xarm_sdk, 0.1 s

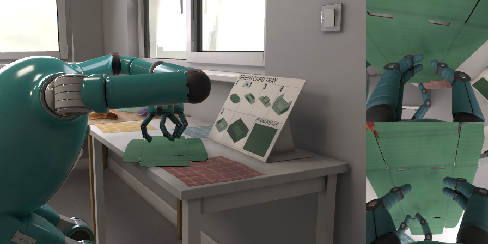R 417 -26 58, -1 1 -100, -94 33 1, 61, tips 0 -39 138, 12 39 139, -12 39 139. L 502 73 47, -12 -45 -89, 96 -27 1, 14, tips 0 16 145, 12 -15 147, -12 -15 147. Base. Camera -38 -1405 365, 36 92 -17, 93 -36 -1
right.set_servo_cartesian([417.5, -26.2, 57.6, 179.6, 0.2, -109.1])
right.set_gripper_position(413)
right.move_thumb(0.0, -39.4, 138.3)
right.move_index(11.5, 39.0, 139.4)
right.move_middle(-11.5, 39.0, 139.4)
left.set_servo_cartesian([502.0, 73.1, 46.8, 179.3, 27.6, 74.1])
left.set_gripper_position(96)
left.move_thumb(0.0, 16.1, 145.2)
left.move_index(11.5, -15.3, 146.5)
left.move_middle(-11.5, -15.2, 146.8)
base.move(0.0, 0.0, 0.0)

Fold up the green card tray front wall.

right.set_servo_cartesian([411.1, -23.7, 58.6, 180.6, 0.2, -109.1])
right.set_gripper_position(415)
right.move_thumb(0.0, -39.9, 138.3)
right.move_index(11.5, 38.9, 139.5)
right.move_middle(-11.5, 38.9, 139.5)
left.set_servo_cartesian([501.7, 73.2, 47.0, 179.3, 27.6, 74.1])
left.move_thumb(0.0, 16.4, 145.1)
left.move_index(11.5, -15.4, 146.5)
left.move_middle(-11.5, -15.4, 146.2)
base.move(-0.1, 0.0, 0.0)
